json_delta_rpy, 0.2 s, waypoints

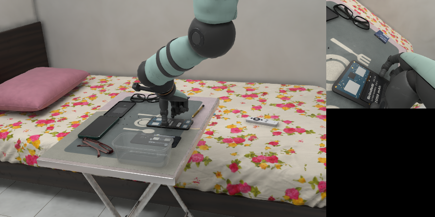R 351 181 11, 1 0 -100, 96 -27 1, 35, tips 15 12 113, 24 80 114, 5 44 74, -11 40 66, -27 38 60. Base. Camera -760 -7 521, 91 17 -38, 16 -98 -6

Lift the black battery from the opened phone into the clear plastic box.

{"arm": {"position": {"x": 0.2, "y": 0.3, "z": -2.0}, "rotation": {"roll": 0.3, "pitch": 0.3, "yaw": 0.4}, "thumb": {"thumb_x": 0.1, "thumb_y": -0.1, "thumb_z": 0.0}, "index": {"index_x": 0.3, "index_y": 0.1, "index_z": 0.0}, "middle": {"middle_x": 0.0, "middle_y": 0.0, "middle_z": 0.1}, "ring": {"ring_x": 0.0, "ring_y": 0.0, "ring_z": 0.1}, "little": {"little_x": 0.0, "little_y": 0.0, "little_z": 0.1}}, "base": {"forward": -0.3, "left": 0.3, "turn_left": 0.0}}
